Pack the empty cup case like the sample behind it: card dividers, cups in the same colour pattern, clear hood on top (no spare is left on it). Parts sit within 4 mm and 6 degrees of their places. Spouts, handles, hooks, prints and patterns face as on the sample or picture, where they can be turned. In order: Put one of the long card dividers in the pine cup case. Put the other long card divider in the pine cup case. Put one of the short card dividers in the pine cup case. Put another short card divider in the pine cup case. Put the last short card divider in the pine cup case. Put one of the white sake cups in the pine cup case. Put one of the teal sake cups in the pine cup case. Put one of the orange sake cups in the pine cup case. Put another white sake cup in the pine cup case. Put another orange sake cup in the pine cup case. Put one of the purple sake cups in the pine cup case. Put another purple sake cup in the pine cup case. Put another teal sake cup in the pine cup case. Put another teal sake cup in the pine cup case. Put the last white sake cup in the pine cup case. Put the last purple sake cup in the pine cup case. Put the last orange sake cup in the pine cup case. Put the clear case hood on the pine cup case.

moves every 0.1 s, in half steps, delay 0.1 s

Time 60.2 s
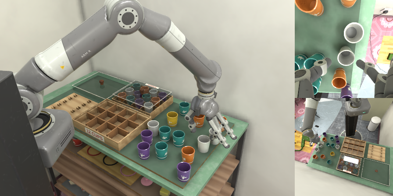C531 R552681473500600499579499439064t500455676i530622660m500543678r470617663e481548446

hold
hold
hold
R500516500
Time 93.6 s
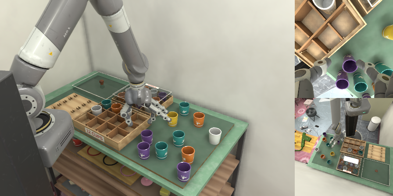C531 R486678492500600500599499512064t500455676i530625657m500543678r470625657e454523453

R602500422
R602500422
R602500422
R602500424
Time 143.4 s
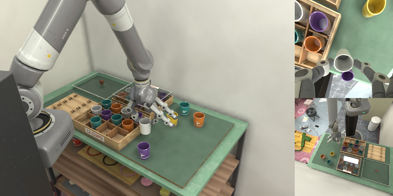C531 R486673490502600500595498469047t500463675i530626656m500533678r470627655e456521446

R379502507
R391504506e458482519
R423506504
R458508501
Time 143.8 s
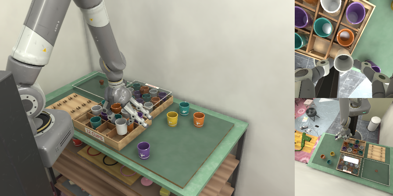C531 R461673491502600499595498469047t500463675i530626656m500533678r470627655e443516451

R484506501
hold
hold
hold
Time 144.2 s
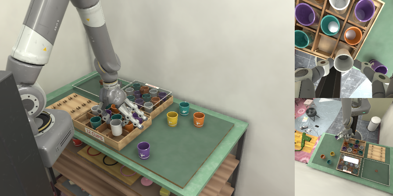C531 R457674491501600499595499469047t500463675i530626656m500533678r470627655e442515453

R502516500
R502530500
R500536502
R500534500
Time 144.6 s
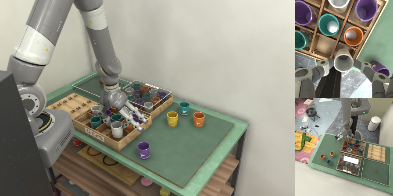C531 R458679491501600499595499469047t500463675i530626656m500533678r470627655e444518456

R500526498
R500518500
R500510500
R500506500
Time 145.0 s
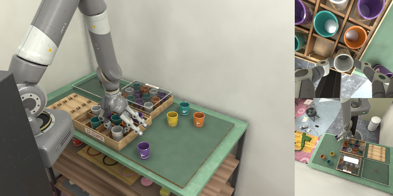C531 R457685491501600499595499469047t500463675i530626656m500533678r470627655e446522462

hold
hold
hold
Rt500500501m500499500r500501499
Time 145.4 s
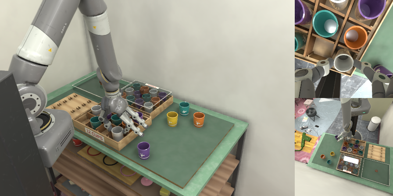C531 R457685491501600499595499469047t500463675i530626656m500533678r470627655e446522463

Rt500500501
Rt500499500m500501500r500501500
R500498500t500499499m500502500
R500488500t500497499m500503500
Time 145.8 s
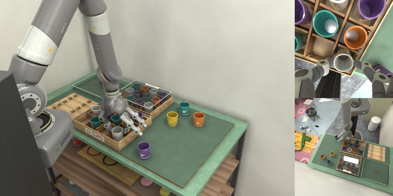C531 R458685491501600499595499469051t500461676i530626656m500535679r470626655e446522463

R500476500t500496500m500504500r500501500
R500468498t500494500i500499501m500508499r500499501
R502468496500502500500t500496500r500498502
R519480483500514500500t500497500
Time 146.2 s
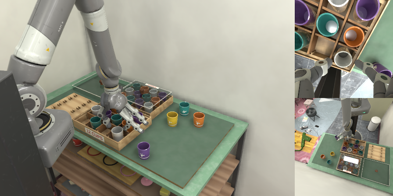C531 R458679491501600499595499469060t500457676i530626656m500540678r470626656e444519458

R541494465500530500500m500501500
R569500439500550502500
R592500421500566500500e540504447
R599504413500570500500e542508447
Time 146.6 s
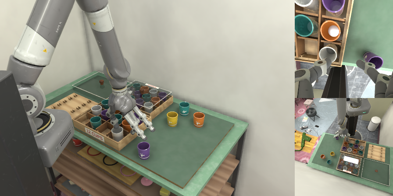C531 R469678481501600499582499442064t500455676i530625656m500543678r470623659e446517452

R592508421500564500500
R564510445500546500500
R534510471500524498500
R513506487498510498500
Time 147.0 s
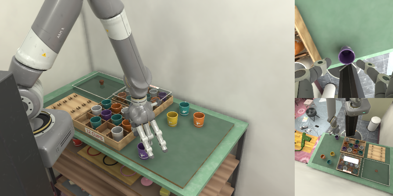C531 R487680466500600500550500413064t500455676i530625656m500543678r470623659e456520441

hold
R500500502
hold
R500502500
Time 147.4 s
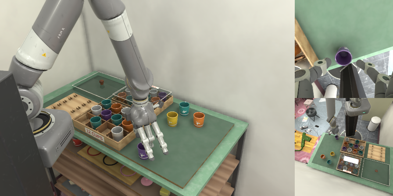C531 R487680465500600499549499413064t500455676i530625656m500543678r470623659e456520442

R500514500
R500528500
R500532500
R498526500
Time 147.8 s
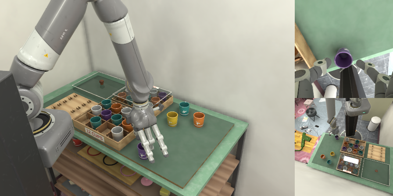C531 R487685465500600499549499413064t500455676i530625656m500543678r470623659e459524445

R498514500
R500504500
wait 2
Rt500508500i500501499m500491500r500504496
hold
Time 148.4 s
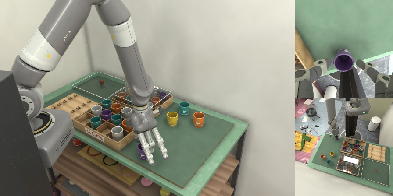C531 R487687465500600499549499413064t500455676i530625656m500543678r470623659e460525446

Rm500491500
Rr500504496
Rt500503500m500496500
Rt500504501m500495500
Rt500505501m500493500r500504496
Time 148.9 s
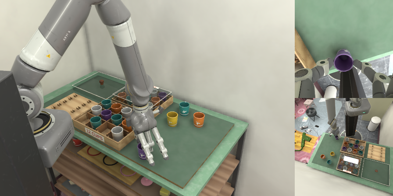C531 R487687465500600499549499413049t500462676i530626656m500534679r470624658e460525446

Rt500506500m500491499
Rt500507499m500490498
Rt500507498m500490497r500504496
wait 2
R500488500
R496470504
R474442520500504500500
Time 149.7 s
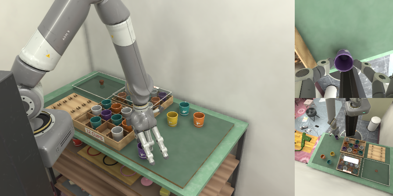C531 R487685466500600499549499413047t500463676i530626656m500534678r470625657e459524446

R451418540500510500500
R425416562500514500500e408446497
R408432577500518500500e411458505
R401462583500520502500
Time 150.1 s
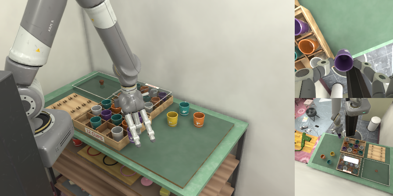C531 R472667478501600499539499408047t500463676i530626656m500534678r470625657e438511445

R399486585500520502500
R401500585500518502500
R406510579502518502500
R425528561502514500500
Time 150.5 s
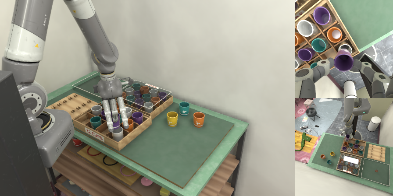C531 R450666497500600499525499403047t500463676i530626656m500534678r470625657e428511454

R451542540502508500500
R476538522500504502500
R493524508
R500510500
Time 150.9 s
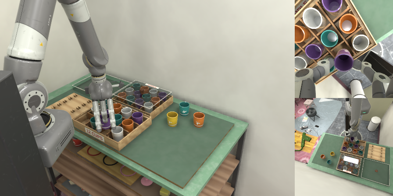C531 R443674502500600498521498402047t500463676i530626656m500534678r470625657e428515464

R500502498502500500500
hold
hold
R500514500
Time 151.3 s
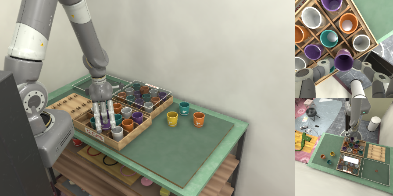C531 R443674502500600499521499402047t500463676i530626656m500534678r470625657e429515464

R500530500
R500536502
R502534500
R500526498
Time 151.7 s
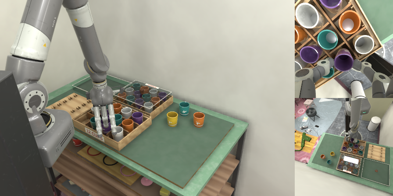C531 R443682502500600499521499402047t500463676i530626656m500534678r470625657e431520471

R500518500
R500510500
R500506498
hold
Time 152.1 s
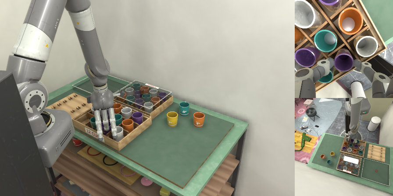C531 R443685502500600499521499402047t500463676i530626656m500534678r470625657e432522474

R500500500
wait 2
Rt500500499m500499500
Rt500500499r500501499
Rt500499500m500501500r500501500
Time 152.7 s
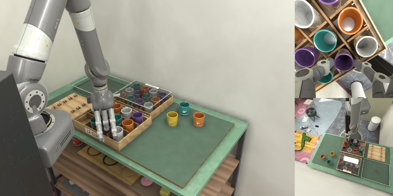C531 R443685502500600499521499402048t500463676i530626656m500534679r470625657e432522474

R500498500t500499501m500502500
R500488500t500497501m500503500e503492486
R500476500t500496500m500504500r500501500
R500468498t500494499i500499501m500507499
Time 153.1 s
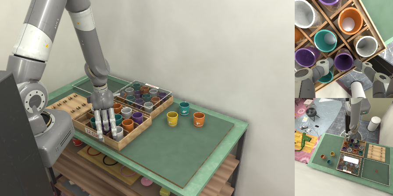C531 R443683502500600499521499402053t500460677i530626656m500537679r470625656e432520471

R504468500
R524480504500498500500
R552494508500496500500
R587500513500494500500
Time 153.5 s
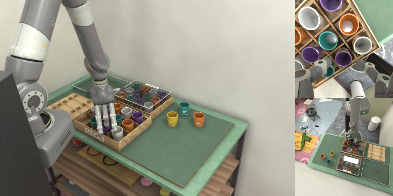C531 R445677502501600499521499402064t500455676i530625656m500543678r470624658e431517467

R615500517500494500500r500501499
R627500518500492500500e573528484
R631500516500492500500
R631500516500492500500
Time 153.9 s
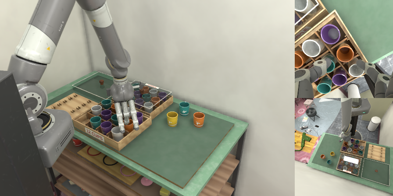C531 R469677506500600499527499404065t500455676i530625656m500543678r470624658e445522464

R631500518500492500500
R629500518500492498500
R631500518500492498500e561548493
R631500518502492498500e563554491
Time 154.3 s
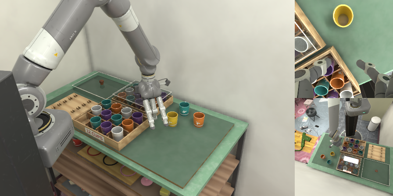C531 R502677510500600498534499406065t500455676i530625656m500543678r470623658e463534462

R631500518502492498500e558560496
R629500518500492498500e554566502
R627500520500492498500
R621504517502492498500
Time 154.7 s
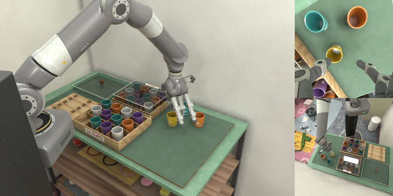C531 R531678514500600498540499408065t500455676i530625656m500543678r470623658e475550462

R609508516502492498500
R579510512
R548512508500498498500
R520506504
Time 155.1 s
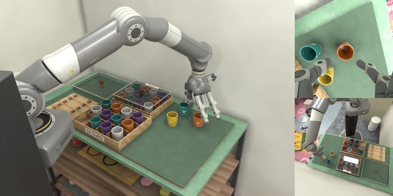C531 R552680516499600499544499410065t500455676i530625656m500543678r470623658e482566465

R506502502
hold
hold
R498514500
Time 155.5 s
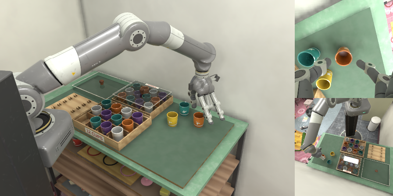C531 R554680517500600499544499410065t500455676i530625656m500543678r470623658e483567465

R498530500
R500534500
R500526502
R500514500
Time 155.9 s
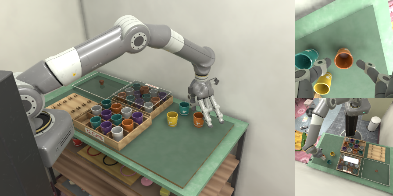C531 R554686517500600499544499410065t500455676i530625656m500543678r470623658e484570466

hold
hold
hold
Rt500508500i500501499m500491500r500504496
hold
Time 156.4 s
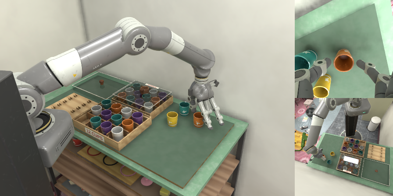C531 R554687517500600499544499410065t500455676i530625656m500543678r470623658e484571466

Rm500491500r500504496
Rt500504500m500495500r500504496
Rr500504496
Rt500503500m500495500r500504496
Rt500504500m500493500
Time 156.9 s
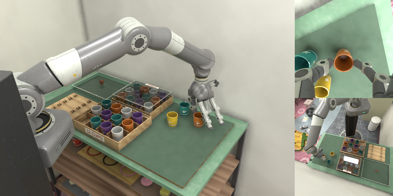C531 R554687517500600499544499410048t500462676i530626656m500534679r470626656e484571466

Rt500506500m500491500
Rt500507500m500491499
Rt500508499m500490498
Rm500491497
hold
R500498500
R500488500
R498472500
